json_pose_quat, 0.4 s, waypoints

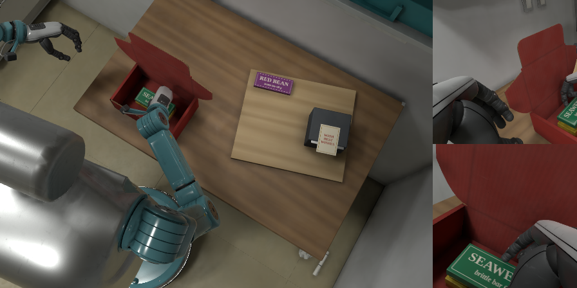R 421 8 56, 6 38 -92, 99 -15 0, 30, tips 15 15 125, 15 76 125, 6 45 63. L 420 253 212, -5 -47 -88, -87 46 -20, 26, tips 15 -26 124, 21 -67 125, 4 -67 125. Base. Camera 34 -368 1328, 25 11 -96, 38 -92 0
{"right": {"position": [0.421, 0.008, 0.056], "rotation": [0.130, -0.744, -0.638, -0.150], "gripper": 0.030, "thumb": [0.015, 0.015, 0.125], "index": [0.015, 0.076, 0.125], "middle": [0.006, 0.045, 0.063]}, "left": {"position": [0.420, 0.253, 0.212], "rotation": [0.143, 0.483, -0.841, 0.198], "gripper": 0.026, "thumb": [0.015, -0.026, 0.124], "index": [0.021, -0.067, 0.125], "middle": [0.004, -0.067, 0.125]}, "base": [0.000, 0.000, 0.000]}

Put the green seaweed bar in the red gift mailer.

{"right": {"position": [0.421, 0.008, 0.045], "rotation": [0.130, -0.744, -0.638, -0.151], "gripper": 0.034, "thumb": [0.015, 0.012, 0.125], "index": [0.015, 0.077, 0.125]}}
